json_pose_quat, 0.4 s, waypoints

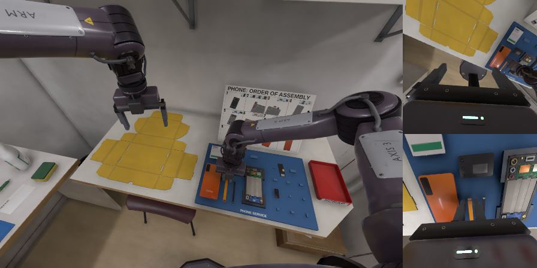R 463 -171 38, 0 0 -100, -34 -94 0, 19. L 536 112 339, 0 0 -100, 0 -100 0, 110. Base. Camera 136 -11 706, 67 -9 -74, -13 -99 0
{"right": {"position": [0.463, -0.171, 0.038], "rotation": [0.002, -0.985, 0.173, 0.002], "gripper": 0.019}, "left": {"position": [0.536, 0.112, 0.339], "rotation": [0.001, -1.000, 0.000, 0.001], "gripper": 0.110}, "base": [0.000, 0.000, 0.000]}

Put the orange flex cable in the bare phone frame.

{"right": {"position": [0.464, -0.171, 0.030], "rotation": [0.002, -0.985, 0.173, 0.000]}}
